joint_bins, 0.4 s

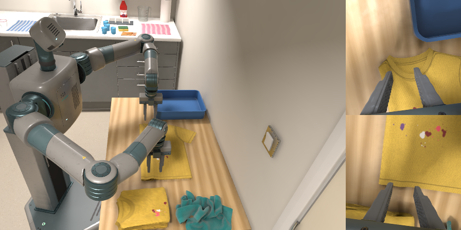R joints 88 32 -93 107 -93 87 -31, 570 -120 852, -1 0 -100, 96 28 -1, 45. L joints 99 54 -109 131 -93 78 2, 459 259 852, 0 0 -100, 96 28 0, 45. Torso joints 635. Base. Camera 704 -914 1798, -7 79 -61, 98 16 8

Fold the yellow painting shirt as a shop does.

126 105 130 72 129 127 95 89 123 122 132 84 135 127 90 91 128 128 128 128
